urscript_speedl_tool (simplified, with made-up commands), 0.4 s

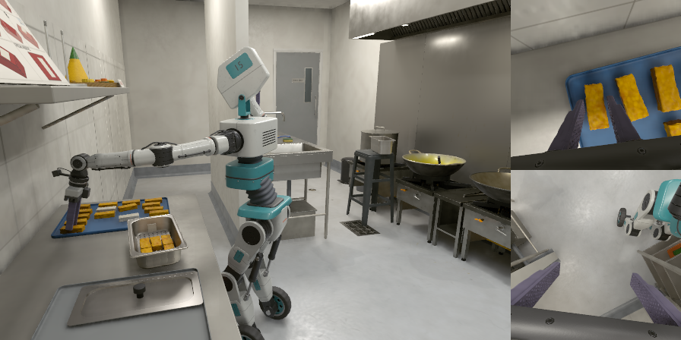R -14 132 2231, 0 100 0, -42 0 -91, 128. L -731 521 1269, -25 97 -4, -18 0 98, 41. Base. Camera 555, 0 23 97, 100 1 0

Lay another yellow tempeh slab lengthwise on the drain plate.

right: speedl(in_tool([0.000, 0.000, 0.000, 0.00, 0.00, 0.00]), a=5)
right: rq_move(0)
left: speedl(in_tool([0.000, 0.000, 0.001, 0.00, 0.00, 0.00]), a=5)
left: rq_move(177)
set_base([0.000, 0.000, 0.000])
